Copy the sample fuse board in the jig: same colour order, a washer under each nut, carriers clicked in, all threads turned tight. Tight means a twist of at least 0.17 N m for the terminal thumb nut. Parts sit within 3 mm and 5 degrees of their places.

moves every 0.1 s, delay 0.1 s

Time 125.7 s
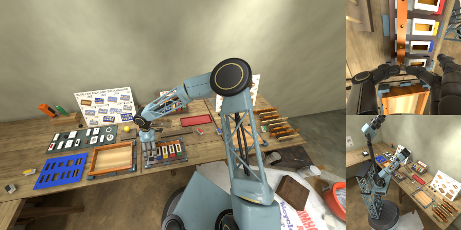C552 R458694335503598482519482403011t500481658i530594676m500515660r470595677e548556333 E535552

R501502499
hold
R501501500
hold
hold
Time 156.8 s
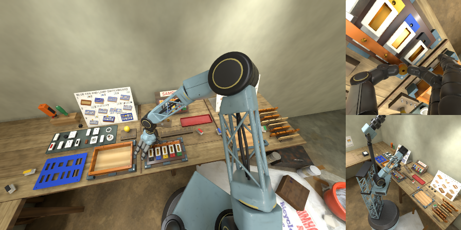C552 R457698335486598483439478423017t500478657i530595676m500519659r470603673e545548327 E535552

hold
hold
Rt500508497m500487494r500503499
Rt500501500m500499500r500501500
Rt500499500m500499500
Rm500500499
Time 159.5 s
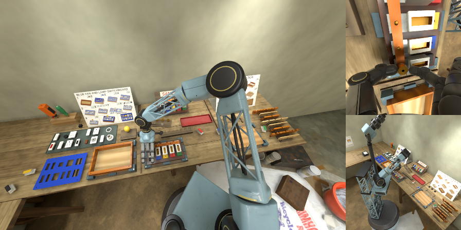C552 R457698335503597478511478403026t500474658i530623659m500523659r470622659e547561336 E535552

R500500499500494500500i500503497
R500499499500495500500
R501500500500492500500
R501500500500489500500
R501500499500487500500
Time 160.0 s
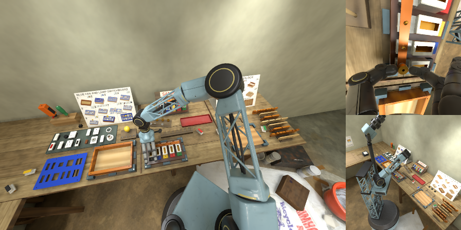C552 R457698335506597478525478406026t500474658i530622659m500523659r470624657e546562336 E535552

R501500499500487500500
R501500499500487500500
R500500499500490500500
R500500499500495500500
hold
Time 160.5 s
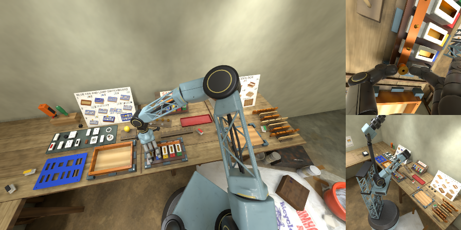C552 R457698335511597480546477414026t500474658i530622659m500523659r470624657e545564337 E535552

hold
Rt500504500i500503497m500497501
Rt500507500m500494501
Rt500500499m500495500
Rt500502499i500503498m500496498r500499501
Rt500508495i500499500m500486492r500495505
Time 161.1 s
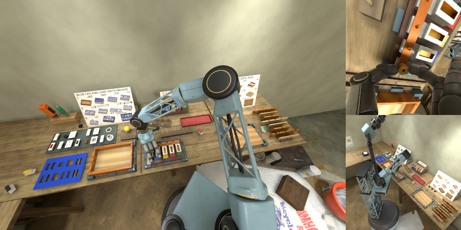C552 R457698335511597480546477414022t500476658i530622660m500521661r470624657e545564337 E535552

Rt500515492i500495504m500478486r500493506
R501500500500504500500t500516491i500492506m500476485r500493506
R501499500500511500500t500516492i500492506m500476486r500492506
R501499500500516500500i500492506r500492506
R501499500500518500500i500492505m500476486r500492506
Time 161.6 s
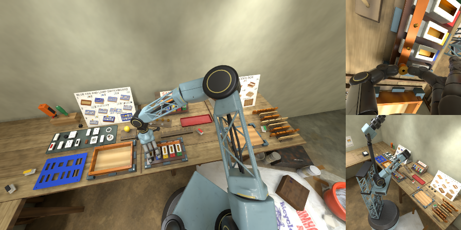C552 R457699335510597479540477411018t500478657i530615665m500519659r470616664e545564337 E535552

R501499500500519500500i500492505r500492505
R502499499500519500500i500492505r500493505
R501499499500518500500i500492505r500495503
R501499499500518500500i500492505r500496502
R501499499500519500500i500494503r500500499
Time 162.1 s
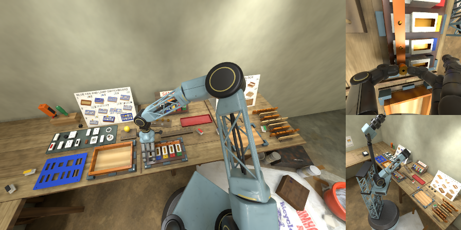C552 R457698335502597478508478403017t500479657i530603672m500519659r470606672e546560335 E535552

R501499499500519500500r500498501
R501500499500515500500r500495502
R501500499500508500500i500498501r500494503
R501500499500503501500
Ri500497501r500495502
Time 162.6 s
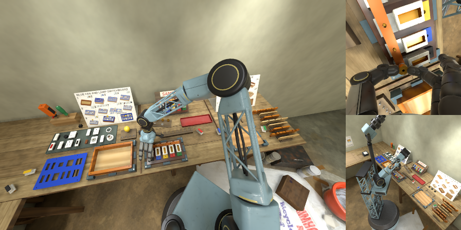C552 R457698335496598478481478404017t500479657i530597676m500519659r470599675e547556333 E535552

R501499499500501500500
hold
hold
R501500499500507500500
R501500499500514500500
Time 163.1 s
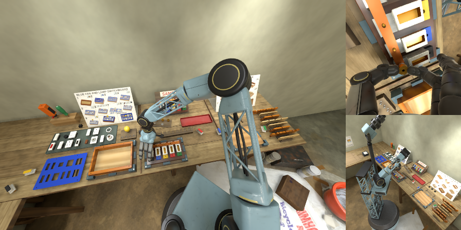C552 R457698335495598478480478405017t500479657i530594677m500519659r470595676e547555332 E535552

R501499499500516500500
R501500499500516500500
R501500499500516500500
R501500499500516500500
R501500499500511500500
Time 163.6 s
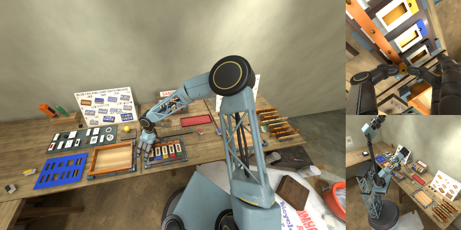C552 R457698335490598481454478414017t500479657i530594677m500519659r470595676e547551329 E535552

R501500499500506500500
hold
hold
Rt500511495m500481490
Rt500504498m500493497
Rt500499500m500499500
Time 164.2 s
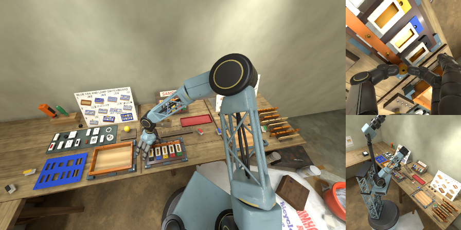C552 R457698335488598481448478418017t500478657i530594677m500519659r470595676e547550328 E535552

Rm500500499
Rt500499500m500500499
Rm500500499
Rt500498500m500501500
Rm500501500
R500499499t500498500m500501500
R500494499
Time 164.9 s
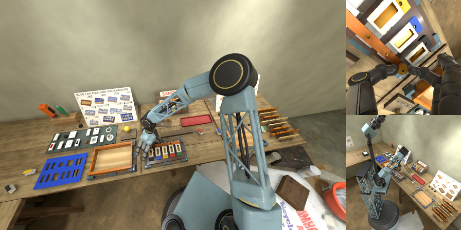C552 R457698335488598481447478418024t500475657i530594677m500522659r470595676e546550328 E535552

R501489499501500499500
R501486500503500498500
R500487499505500497500i500509496r500509496
R500489499505500496500i500519490m500501501r500517491
R500491499505500497500t500500501i500523486r500517490
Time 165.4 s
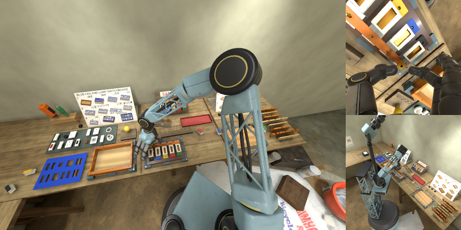C552 R457692335492599487446485417025t500474657i530603673m500522659r470603672e543543323 E535552

R501495500504500498500i500519487r500516489
R501497499i500512490m500501500r500514489
Ri500507494r500511492
Ri500504496r500507495
hold
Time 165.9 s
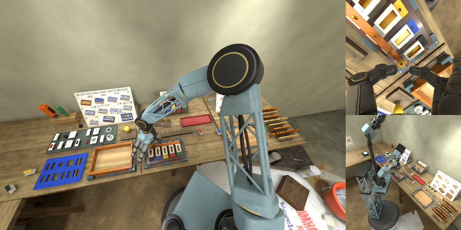C552 R457691335494599490446489417026t500474658i530623658m500523660r470624658e541540320 E535552

hold
R501495501500501500500t500504500i500501499m500497500r500500499
R502490505500503499500t500502499i500501500m500497499r500501499
R506489516501508498500t500506498i500497503m500491496r500499501
R510492528501513498500t500502500i500500501m500498500r500503497
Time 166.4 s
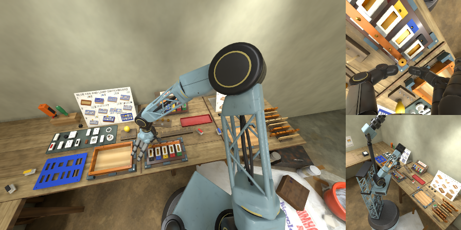C552 R458687338495599491441490420019t500477657i530624657m500520659r470621660e542538319 E535552

R514496542501520497500t500502499i500498501m500496499r500502498
R519499551501526496500t500506498i500495504m500491497r500499501
R519500556502529496500t500499501i500501499m500501501r500504497
R520501557503529497500t500499502m500504503
R519500556503528497500i500509492
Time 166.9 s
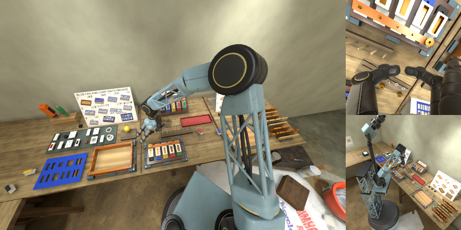C552 R466686365497600495411495455013t500480657i530620661m500516659r470622660e542541321 E535552

R519500554503527497500i500505496r500503497
R516503547503523497500t500499500i500504496
R514509538503519498500i500502498m500501500r500503497
R509517525502513499500i500501499
R506524514502508499500
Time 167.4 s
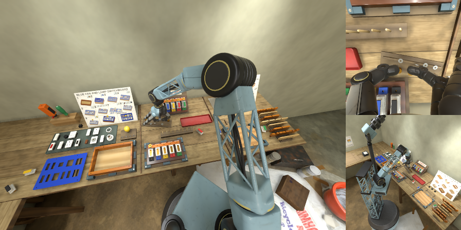C552 R473689387500600499400500491017t500479658i530625657m500519660r470622659e540546325 E535552

R503525506
R501520501
R501512499
R501506499
R500503499
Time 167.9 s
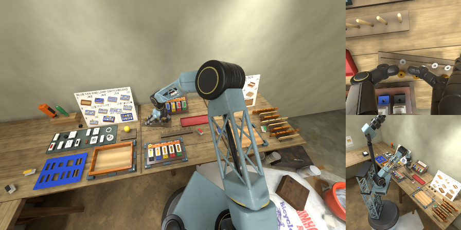C552 R474699390501600500400501496018t500478658i530625657m500520660r470622659e537553329 E535552

hold
hold
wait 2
R502506499500500501500
R502511499
R502514500
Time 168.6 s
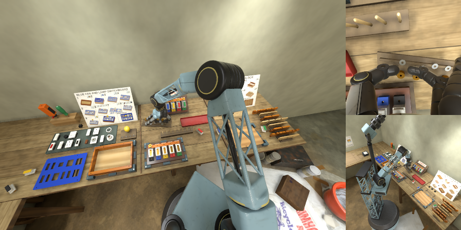C552 R474701390500600500400500496018t500478658i530625657m500520660r470622659e537555330 E535552

R501512500
R501509499
R501506499
hold
hold
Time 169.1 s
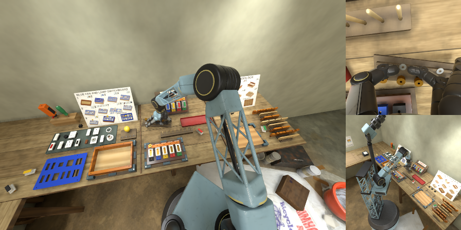C552 R474706390500600500400500496018t500478658i530625657m500520660r470622659e536557331 E535552

hold
R501500499
R501501500
hold
R501501499
Rt500504500m500496500r500503497
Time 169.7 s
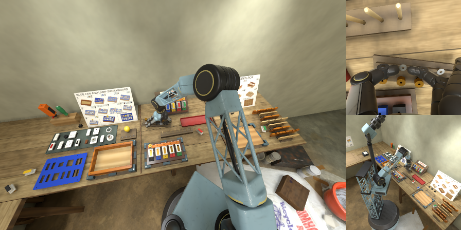C552 R474707390500600500400500496018t500478658i530625657m500520660r470622659e536557332 E535552

Rt500505500m500495500
R500501500m500495500
Rt500504500m500495500r500503497
Rt500500499i500499501m500498499
Rt500502498i500495504m500495497r500500499
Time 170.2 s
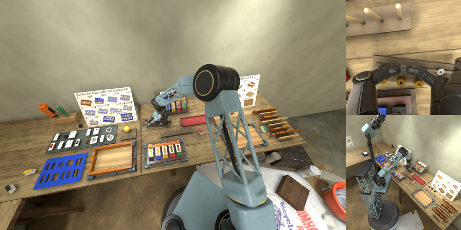C552 R474707390500600500400500496011t500482659i530625657m500516661r470621660e535557332 E535552

Ri500493506m500494497r500495504
Rt500504498i500493506r500493506
Ri500492506r500494505
Ri500492506r500495503
Ri500492506r500496503
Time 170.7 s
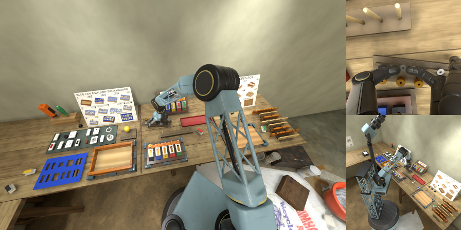C552 R474707390500600500400500496011t500481658i530615665m500516660r470612667e535557332 E535552

Ri500492505r500498501
Ri500492505
R502496499i500493504
R502488499i500492504r500496502
R501474498500498500500r500494503
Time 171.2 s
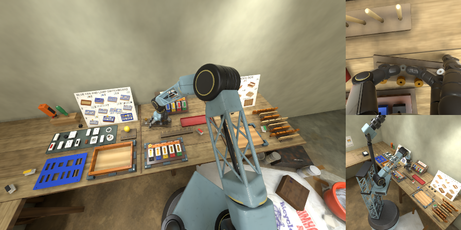C552 R475705390500600500400500496011t500481658i530604672m500516660r470608670e536557331 E535552

R500461494499495500500i500495503r500494503
R499459487498489500500i500495502m500494497r500494503
R498468480498481500500r500494503
R497480473497474500500
R497490466496468500500r500495502
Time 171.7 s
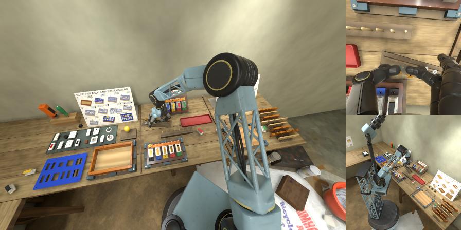C552 R474687382500600498405500469011t500481658i530595676m500516660r470598675e543545324 E535552

R497496461495464501500
R496498461495463502500
R496499461495463502500
R496500460495463503500
R496500460495463503500
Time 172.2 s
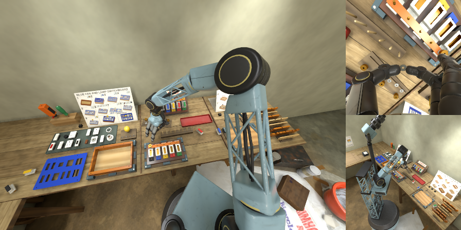C552 R472686360502600491447493416011t500481658i530595676m500516660r470595676e550544324 E535552

R497500461495463504500
R496500462495465504500
R497500465495468504500
R497503470496473504500
R498509478497480503500
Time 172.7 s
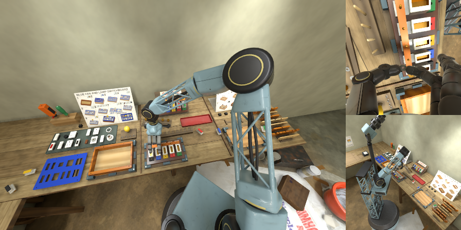C552 R470687341503599485507485401011t500481658i530595676m500516660r470595676e556546327 E535552

R499515486498488502500
R500520493498494501500
R501518498
R501511499
R501505499
